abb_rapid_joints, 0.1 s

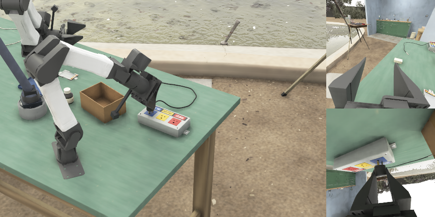R joints 14 -14 138 11 85 -5, 382 -208 68, 66 25 -71, -36 93 -1, 26. L joints -62 -26 178 -11 9 120, 276 334 119, 92 -37 -13, -39 -91 -16, 75. Camera -126 -1684 1166, 29 76 -58, 93 -36 0
T_ROB_R: MoveAbsJ [14.2,-13.6,138.1,10.8,85.2,-5.4], vmax, fine, tool0;
T_ROB_R: g_MoveTo 26.5;
T_ROB_L: MoveAbsJ [-62.0,-25.6,177.6,-11.0,9.4,120.0], vmax, fine, tool0;
T_ROB_L: g_MoveTo 75.0;

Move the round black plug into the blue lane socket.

T_ROB_R: MoveAbsJ [14.2,-13.3,138.9,9.2,85.2,-5.3], vmax, fine, tool0;
T_ROB_R: g_MoveTo 21.8;
